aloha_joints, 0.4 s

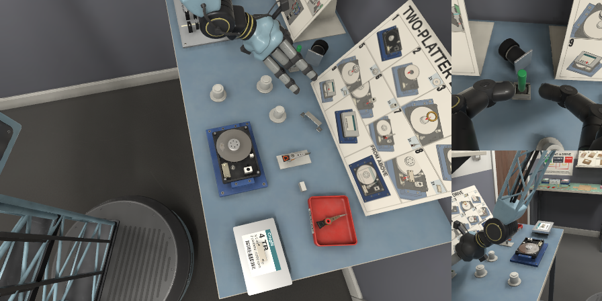R joints -75 72 -20 90 60 -28 82, 609 665 88, 77 24 -59, 31 -95 1, 30, tips 0 -28 157, 30 124 157, 0 26 160, -30 125 157. Torso joints 696. Camera 472 103 658, -4 37 -93, 99 10 -1
[-1.307, 1.259, -0.341, 1.569, 1.052, -0.492, 1.427, 0.20, 0.000, -0.028, 0.157, 0.030, 0.124, 0.157, 0.000, 0.026, 0.160, -0.030, 0.125, 0.157, 0.696]

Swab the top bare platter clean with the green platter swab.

[-1.310, 1.262, -0.341, 1.560, 1.052, -0.494, 1.422, 0.20, 0.000, -0.028, 0.158, 0.030, 0.124, 0.157, 0.000, 0.026, 0.160, -0.030, 0.124, 0.157, 0.695]
